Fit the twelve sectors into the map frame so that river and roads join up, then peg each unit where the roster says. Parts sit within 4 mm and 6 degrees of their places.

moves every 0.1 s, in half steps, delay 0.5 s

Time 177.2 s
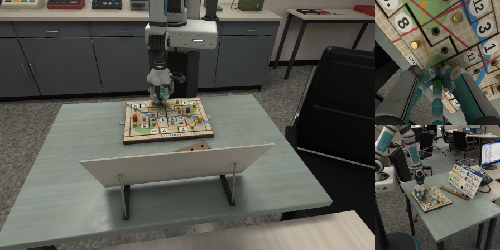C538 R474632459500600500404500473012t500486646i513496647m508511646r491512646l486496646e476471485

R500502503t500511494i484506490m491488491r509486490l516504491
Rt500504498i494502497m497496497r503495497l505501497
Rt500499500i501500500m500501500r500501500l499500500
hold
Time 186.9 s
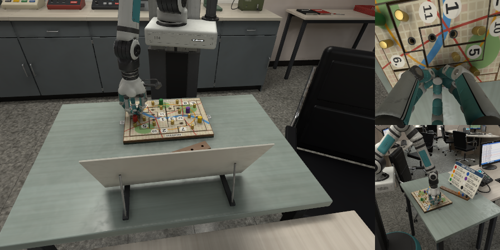C538 R450632437500600500420500439016t500485647i515496646m509514647r491514647l485495647e463477479

R500486500r498502499
R501480502i501499500m501501500r499501500l499499500
R500474503
R500472503i500500501
R498480501
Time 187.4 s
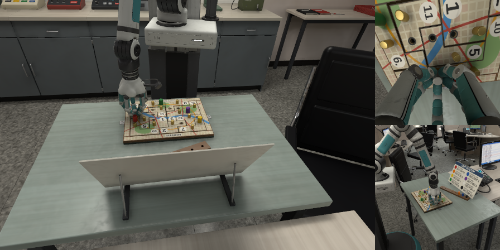C538 R450631437500600500420500439019t500483647i516495646m510514647r489515647l483495647e463477480

hold
hold
hold
R503494495t500498500i502499500m501501500r499501500l498500500
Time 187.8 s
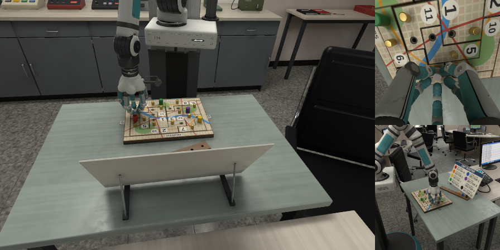C538 R450627437500600500420500439024t500481646i518494646m512516647r488516647l481494646e464474483

R504488483500502500500t500494500i505498500m503504500r497504500l495499500
R510490465
R514496449500504500500i504499500r498503500
R521500432500506500500
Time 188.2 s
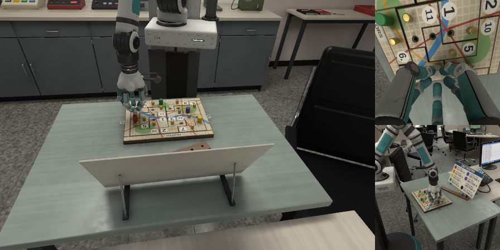C538 R450625437500600500420500439024t500481646i519494647m512516647r488516647l482494646e465474484

R525500418500506500500
R528498406499506498500
R530498399499508498500
R531498398498508501500
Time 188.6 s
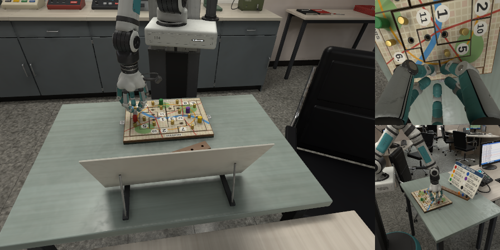C538 R451624431500600500420500440032t500475646i522492646m514519647r486519647l478493646e466475482

R533498396498508501500
R533498396499508498500
R530498399499508498500
R528498409499506498500
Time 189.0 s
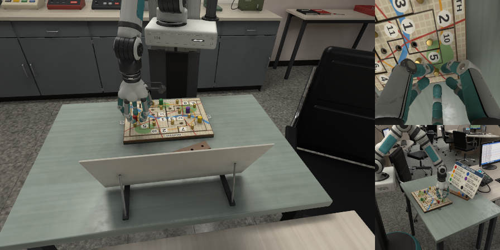C538 R457624412500600500417500444034t500475646i524492646m514520647r485520647l477493646e469482473

R524500420497506500500
R519506439498506501500
R514512457
R506510474
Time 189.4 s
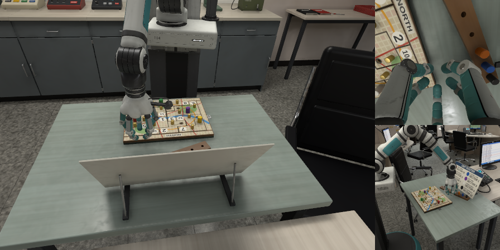C538 R465624387500600500413500450034t500475646i524492646m514520647r485520647l477493646e473493463

R501506486
R500502497
R500500500499502498500
hold
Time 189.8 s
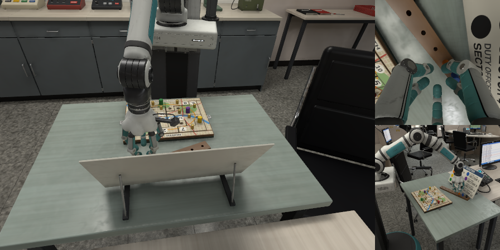C538 R469625374500600501411500453034t500475646i524492647m514520647r485520647l477493646e475504456

hold
R498512504t500501500i499501500m499498500r501498500l501500500
R498526504t500504500i496502500m497496500r503496500l504501500
R498530501m497496500
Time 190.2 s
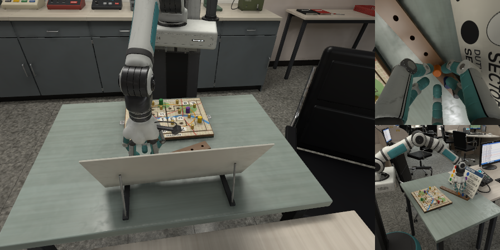C538 R470627371500600500411500454034t500475646i524492647m514520647r485520647l477493646e476506455

R498522501t500504500i495501500m497496500r504496500l504501500
R498510501t500504501i495501500m497495500r504496500l505501500
Rt500504501i495501500m497495500r503495500l505501500
Rt500505500i495502500m496495500r503495500l505502500
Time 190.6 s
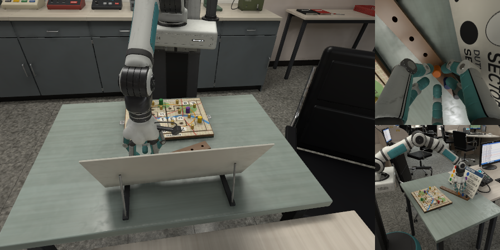C538 R470629371500600500411500454033t500475646i524493647m514519647r486519647l477493646e475508454

Rt500506500i495502500m496495500r503495500l505502500
Rt500506500i495502500m496495500r504495500l505502500
Rt500502499i498501499m498497498r502497498l503501499
Rt500507495i490503494m493491493r507490493l510503494
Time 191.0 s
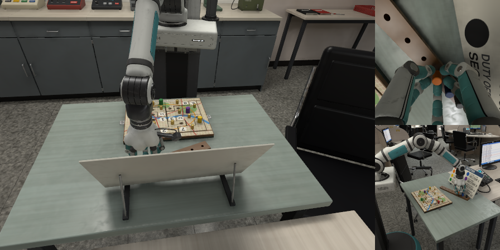C538 R470633371500600500411500454021t500481647i518494647m511514647r490515647l482494647e475510453

Rt500513491i483505488m488484487r512484487l518506488
Rt500516490i479507485m486481484r514481484l521507485
Ri480506487
Rm487482485r513482485
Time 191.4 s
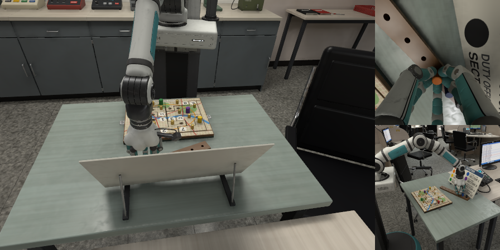C538 R470633371500600500411500454014t500484648i515495648m508511649r491512649l485495648e475510453

hold
R500490503r513482486
R498474501
R500460506
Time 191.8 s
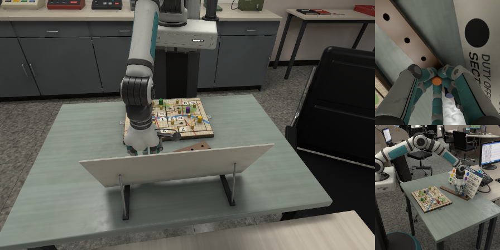C538 R470633371500600500411500454012t500485646i513496646m508510647r492511647l486495647e475510453

R502450514
R507454530500502500500
R512462548500504500500
R517476567500506500500
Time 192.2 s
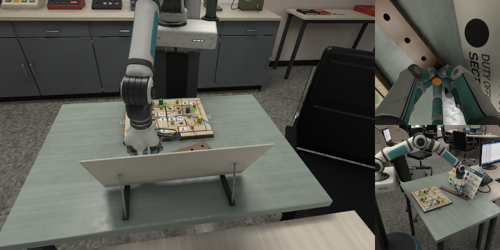C538 R470632371500600500411500454012t500485646i513496646m508510647r492510647l486495646e475508454

R521488584500508500500
R526496599500510500500
R528498607502510499500
R530498613502510499500
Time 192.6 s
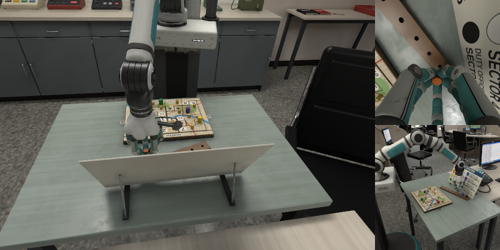C538 R471623375500600500411500455012t500485646i513496646m508510647r492510647l486495646e476498459

R530500613502512499500
R530500613500512500500
R530498613500510500500
R530498613502510499500
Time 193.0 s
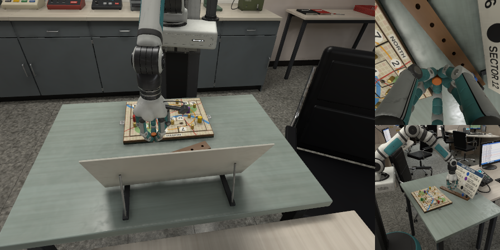C538 R476621393500600499408499461011t500485646i513496646m508510647r492510647l486495646e479485469

R530498613503510500500
R528498607503510500500
R524498597502510499500
R519504578502508499500
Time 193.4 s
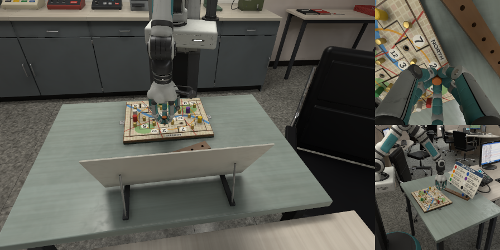C538 R484621421500600499405499469011t500485646i513496646m508510647r492510647l486495646e482475480

R513510559500506500500
R508520540500504500500
R505534525
R502532512
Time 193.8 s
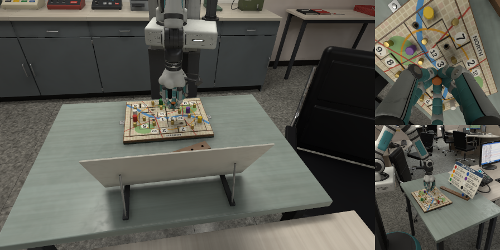C538 R490621441500600500403500476011t500485646i513496646m508510647r492510647l486495646e485468490

Rm487483486r512482486l521505486
R498500501
R498498504
hold
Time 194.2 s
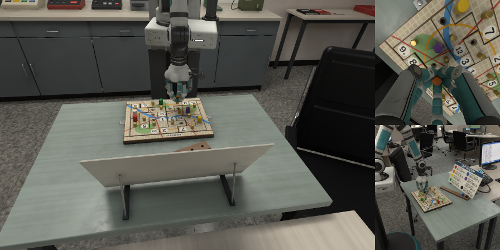C538 R493624452500600500402500480011t500485646i513496646m508510647r492510647l486495646e487468490

R498502501
R497508500
R496512501
R497514503
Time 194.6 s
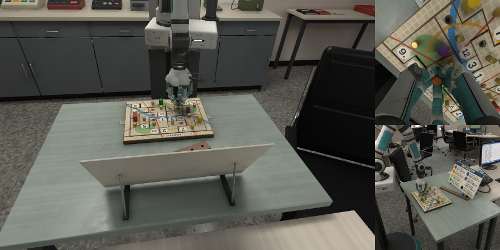C538 R493627453500600500402500480011t500485646i513496646m508510647r492510647l486495646e488469488

R498512501
R498512501
hold
R497502503
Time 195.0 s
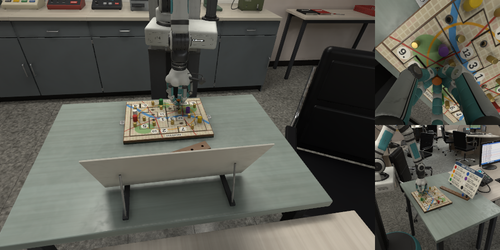C538 R493629453500600500402500480011t500485646i513496646m508510647r492510647l486495646e488471486

hold
hold
hold
hold
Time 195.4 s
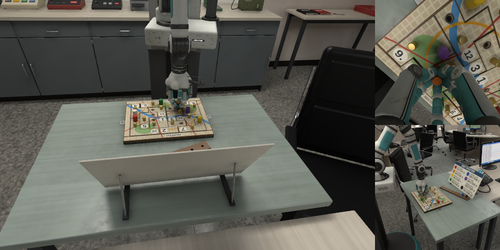C538 R493632453500600500402500480011t500485646i513496646m508510647r492510647l486495646e488472484

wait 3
R497500503t500508496i490503495m493491494r507491494l511503494
R497502503t500501500i499500500m500499500r500499500l501500500
Rt500499500i501500500m500501500r500501500l499500500
R500500503m500501500
R500500503t500499499i501500499m500500499r500500499l500500499
R498498501m501500499r499500499l499499499
R497494503t500497499i503499499m502502499r498502499l497499499
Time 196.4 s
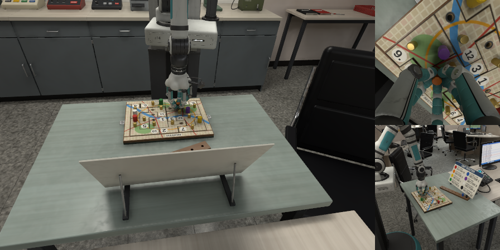C538 R493632453500600500402500480013t500484647i514495647m508511647r492511647l486495647e488472483

R497490503t500497500r498503500l497499500
R498486501i502499500r499502500l498499500
R498480501t500500501m502503500r498503500
R498474501t500501500r499502500
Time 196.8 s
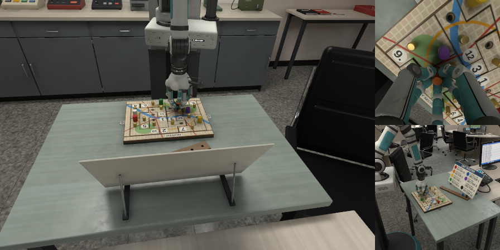C538 R493632453500600500402500480016t500482647i516495646m509512647r491512647l484494647e488472483

R497470503m501502500l500501500
R497480503
R498492501
hold
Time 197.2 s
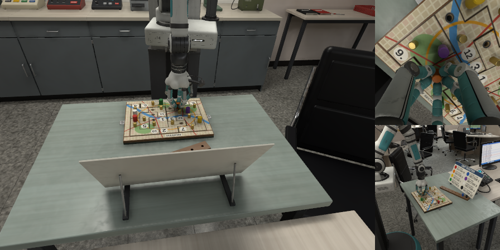C538 R493629453500600500402500480022t500480647i518494646m511514646r489515647l482493646e488471486

hold
R495492494t500498500i503499500m501502500r499502500l498499500
R489486483500498500500t500494500i506498500m503504500r497504500l495498500
R482488463500496500500
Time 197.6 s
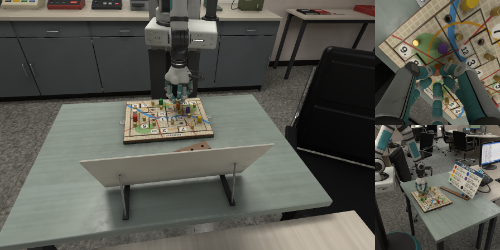C538 R492626453500600500402500480023t500481646i518494646m512516646r488516647l482494646e487468490

R476496444500494500500
R470500424500492500500
R463498406500492500500
R458498394499490498500
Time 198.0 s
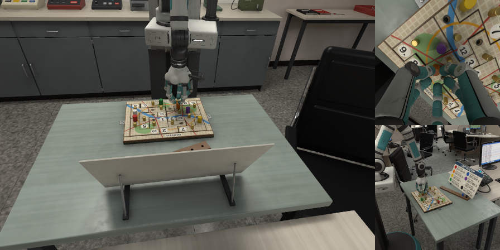C538 R492624451500600500402500479027t500479646i520493646m513517646r487517647l480494646e487468490

R455498388499488498500
R454498384498488501500
R454498384498488501500
R454498384498490501500
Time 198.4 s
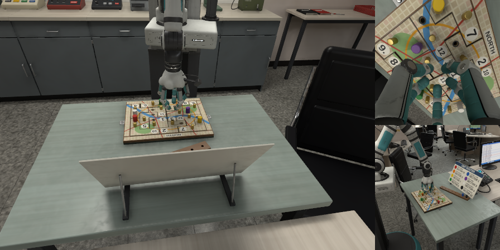C538 R485624432500600500404500473034t500475646i524492646m515520646r485520647l477492646e483472484

R454498384498490501500
R454498384497488500500
R456498386499488498500
R459498396500490500500
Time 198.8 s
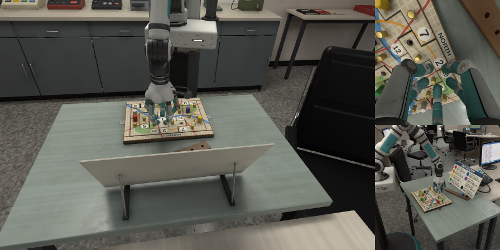C538 R477624410500600500406500465034t500475646i524492646m515520646r485520647l477492646e479481473

R465500409498492501500
R473506431497494500500
R480512451497496500500
R485510470
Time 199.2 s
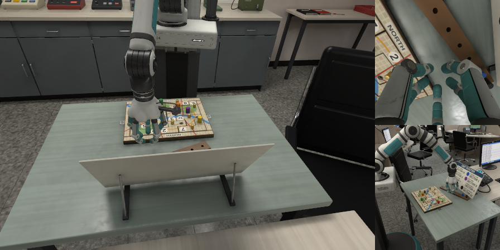C538 R467624385501600500409501458034t500475646i524492646m515520646r485520647l477492646e474495462

R493506485498498501500
R498502494
hold
hold
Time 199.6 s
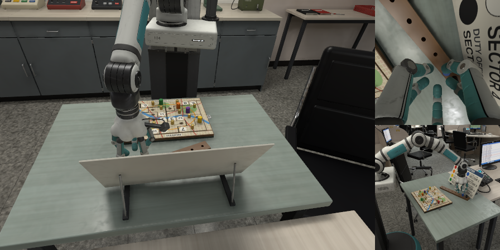C538 R461626369501600500412501453034t500475646i524492646m515520646r485520647l477492646e471508454

hold
R500514503t500503500i498501500m498498500r502497500l502501500
R498530501t500505500i497501500m497496500r503496500l504501500
R498534501r503496500
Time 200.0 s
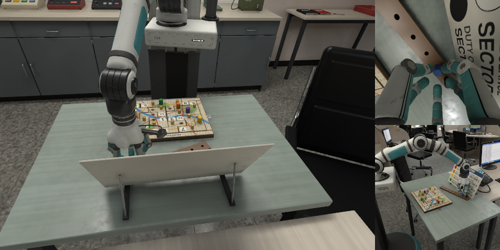C538 R460627366500600500412500453034t500475646i524492646m515520646r485520647l477492646e471511453

R498526501t500505500i496501501m497496500r503496500l504501500
R500514503t500505500m497496500r503496500l504501500
Ri496501500m497496500r503496500l504502500
Rt500505500i495502500m497496500r503495500l504502500
Rt500505500i495502500m497496500r503495500l504502500
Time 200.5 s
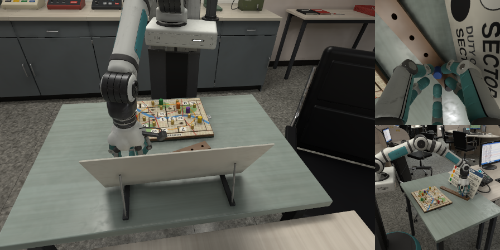C538 R460631366500600500412500453028t500478646i522493646m513518647r487517647l479493646e471514452

Rt500499500i495502500m499499500r502497500l505501500
Rt500499499i494502499m500500499r501499499l505501500
Rt500505498i495501498m496495497r504494497l504501498
Rt500512495i487504492m491488492r509488491l511504492
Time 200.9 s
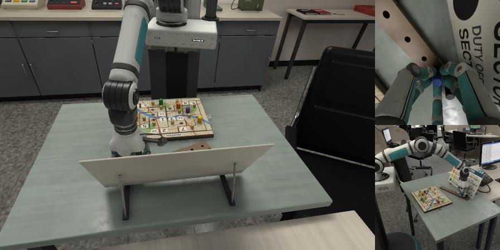C538 R461634366500600500412500453017t500483647i518494647m510514647r490513647l483494646e471515451

Rt500516492i480506486m487482487r514482486l518506487
Rt500517491i478507485m487481486r515480484l520506486
R498494501
R498482501t500516491i479506486
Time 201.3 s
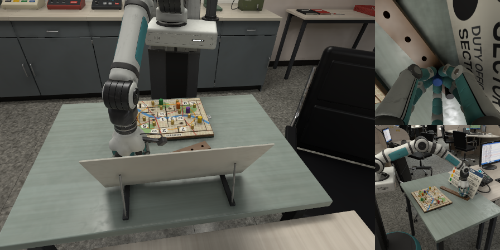C538 R461634366500600500412500453016t500483647i515495648m509513647r491512648l486495648e471515451

R500468503r514481485
R500456513
R502450524500502500500
R505452543
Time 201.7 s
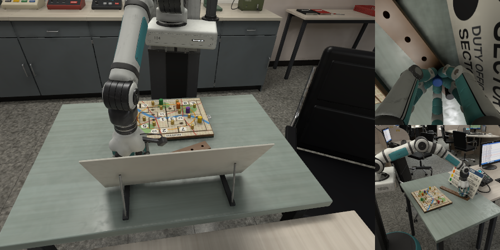C538 R461634366500600500412500453012t500486647i514496647m508511646r492511647l487496646e471515451

R508462562500504500500t500516490l518506488
R508478584500506500500
R511492603502508499500
R513498615502510499500
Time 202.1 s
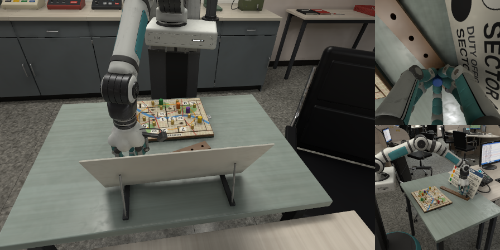C538 R461627368500600500412500453012t500486647i514496647m508511646r492511647l487496646e471508454

R514498622502510499500
R515498626500510500500
R515498626500510500500
R515498613502508499500
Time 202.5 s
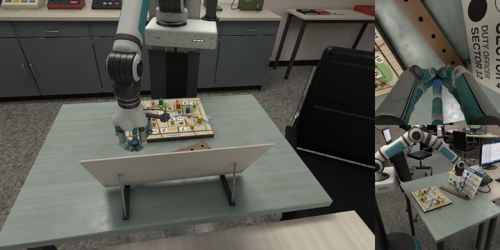C538 R463621382500600499410499456012t500486647i514496647m508511646r492511647l487496646e472492463

R513500599503506500500
R508508577503506500500
R507516557
R503532534500502500500
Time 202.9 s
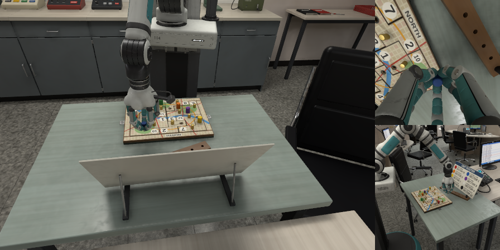C538 R466621408500600499407500463012t500486647i514496647m508511646r492511647l487496646e474479476

R501540520500502500500t500517490i480505487m487481486r515481485l517506489
R501528510
R498510504
hold
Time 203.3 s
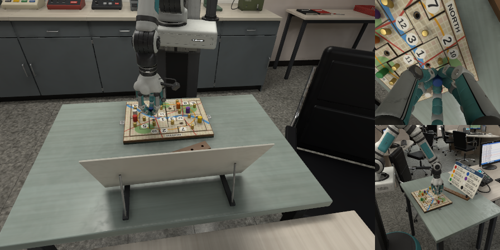C538 R468622427500600500406500467012t500486647i514496647m508511646r492511647l487496646e475473482

hold
R498504501
R498510501
R498514501
